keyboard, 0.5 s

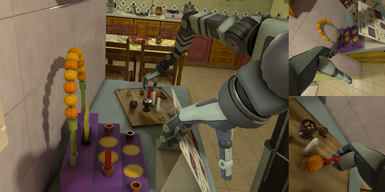R 72 539 1274, -1 100 0, -99 -1 -12, 12, tips 13 24 105, 17 47 105, 3 50 106, -10 46 102. L 103 236 314, 0 100 0, 65 0 -76, 81, tips 13 10 103, 18 -89 104, 3 -89 105, -11 -90 102. Base. Camera 614, 3 41 91, 100 -8 0

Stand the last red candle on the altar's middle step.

R> s1 x12 thumb 1 6 -3 index 0 -4 -2 middle 0 -3 -1
